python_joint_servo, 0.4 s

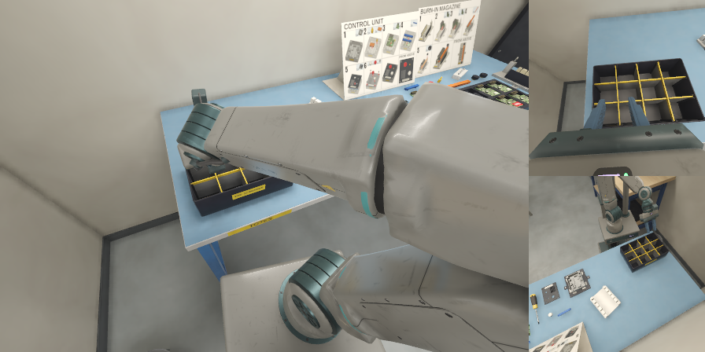R joints -28 -20 10 135 154 -33 47, 376 183 187, 61 11 -78, 18 -98 0, 41. Torso joints 418. Camera -3 134 563, 61 -13 -78, -21 -98 0
arm.servo_j([-0.487, -0.350, 0.182, 2.358, 2.684, -0.576, 0.813])
arm.gripper.move(0.041)
torso.move(0.418)

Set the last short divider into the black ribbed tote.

finish()
